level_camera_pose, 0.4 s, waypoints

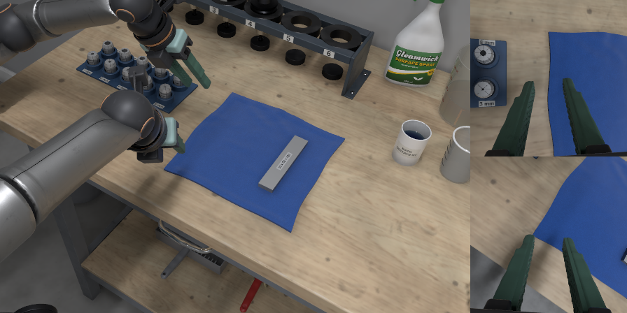R -85 628 588, 13 83 54, 99 -15 -2, 34. L -47 627 770, 43 88 22, 85 -30 -43, 34. Camera 720, 4 74 67, 100 -5 0
R479657397513583554599485498034 L488657443543588522585470457034

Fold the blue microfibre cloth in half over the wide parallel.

R479667406530577556588500453034 L501666445525587543587500450034
